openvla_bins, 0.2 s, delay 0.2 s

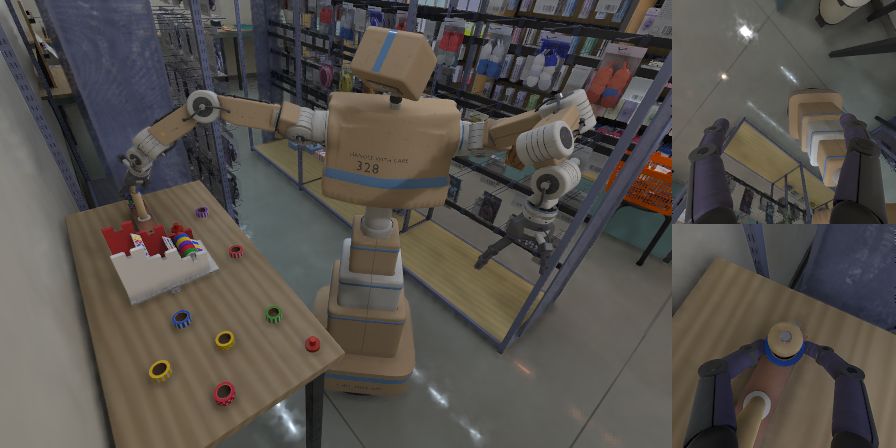R -734 -111 1228, -54 46 70, 49 -51 71, 38, tips 0 -27 145, 0 27 146. L 412 101 793, -5 80 60, -100 -9 4, 126, tips 0 75 146, 0 -74 147. Base. Camera 772, 5 -80 -60

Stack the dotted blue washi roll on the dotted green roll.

128 126 126 128 128 128 87 128 123 129 128 134 129 128 128 128 128 128 128 255 128 128 128 128 128 128 128 128 128
